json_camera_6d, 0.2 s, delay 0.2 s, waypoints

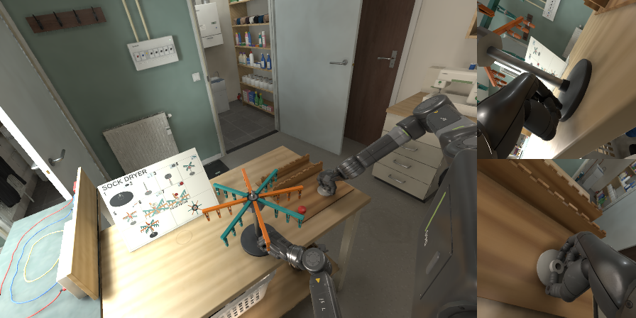R 407 146 1020, 14 81 56, -39 -48 79, 12, tips 17 26 106, 18 63 107, 6 43 73, -10 40 65, -22 39 59. L 92 332 810, -53 58 62, 44 81 -38, 0, tips 21 -44 80, 17 -51 125, 6 -43 75, -10 -40 66, -22 -38 60. Base. Camera 758, -15 -82 -56
{"right": {"position": [0.407, 0.146, 1.020], "rotation": [-0.909, 0.333, -0.250, -0.391, -0.476, 0.788], "gripper": 0.012, "thumb": [0.017, 0.026, 0.106], "index": [0.018, 0.063, 0.107], "middle": [0.006, 0.043, 0.073], "ring": [-0.010, 0.040, 0.065], "little": [-0.022, 0.039, 0.059]}, "left": {"position": [0.092, 0.332, 0.810], "rotation": [0.723, -0.073, 0.687, 0.441, 0.814, -0.377], "gripper": 0.000, "thumb": [0.021, -0.044, 0.080], "index": [0.017, -0.051, 0.125], "middle": [0.006, -0.043, 0.075], "ring": [-0.010, -0.040, 0.066], "little": [-0.022, -0.038, 0.060]}, "base": [0.000, 0.000, 0.000]}

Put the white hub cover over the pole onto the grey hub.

{"right": {"position": [0.405, 0.138, 1.014], "rotation": [-0.909, 0.330, -0.255, -0.394, -0.474, 0.787], "gripper": 0.000, "thumb": [0.018, 0.031, 0.104], "index": [0.019, 0.058, 0.105], "middle": [0.006, 0.043, 0.069], "ring": [-0.010, 0.040, 0.060], "little": [-0.021, 0.040, 0.055]}, "left": {"position": [0.093, 0.340, 0.813], "rotation": [0.725, -0.081, 0.684, 0.451, 0.807, -0.382], "gripper": 0.000, "thumb": [0.020, -0.044, 0.080], "index": [0.018, -0.046, 0.123], "middle": [0.006, -0.043, 0.076], "ring": [-0.010, -0.040, 0.066], "little": [-0.022, -0.038, 0.060]}, "base": [0.000, 0.000, 0.000]}
